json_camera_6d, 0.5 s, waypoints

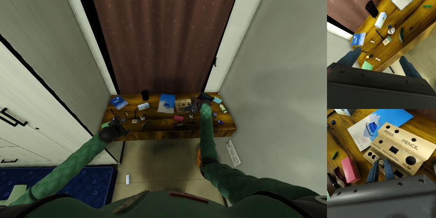R 219 -3 1135, -62 15 77, 53 -65 55, 17. L -285 106 834, 5 -15 99, 57 82 9, 110. Base. Camera 912, 0 -65 -76
{"right": {"position": [0.219, -0.003, 1.135], "rotation": [-0.586, -0.744, -0.320, 0.526, -0.650, 0.549], "gripper": 0.017}, "left": {"position": [-0.285, 0.106, 0.834], "rotation": [0.820, -0.558, -0.126, 0.570, 0.817, 0.091], "gripper": 0.110}, "base": [0.000, 0.000, 0.000]}

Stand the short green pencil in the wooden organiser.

{"right": {"position": [0.252, -0.021, 1.103], "rotation": [-0.608, -0.732, -0.307, 0.515, -0.658, 0.549], "gripper": 0.017}, "left": {"position": [-0.285, 0.107, 0.833], "rotation": [0.821, -0.558, -0.126, 0.569, 0.817, 0.092], "gripper": 0.110}, "base": [0.000, 0.000, 0.000]}
